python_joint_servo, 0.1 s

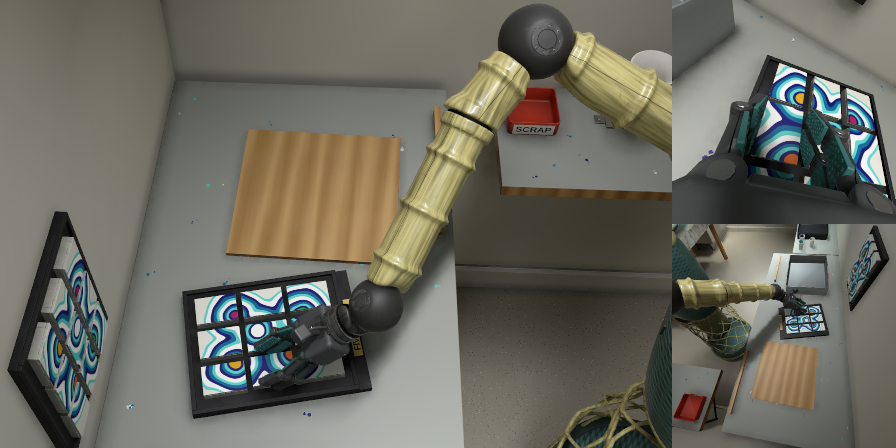R joints 116 -3 54 98 50 38 95, 771 315 54, 62 41 -67, 59 -81 5, 54. Torso joints 547. Base. Camera 375 908 1384, 26 -55 -80, -90 -44 1
arm.servo_j([2.029, -0.052, 0.938, 1.702, 0.878, 0.659, 1.663])
arm.gripper.move(0.054)
torso.move(0.547)
base.move(0.000, 0.000, 0.000)

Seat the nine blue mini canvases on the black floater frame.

arm.servo_j([1.990, -0.019, 0.960, 1.715, 0.796, 0.662, 1.719])
arm.gripper.move(0.046)
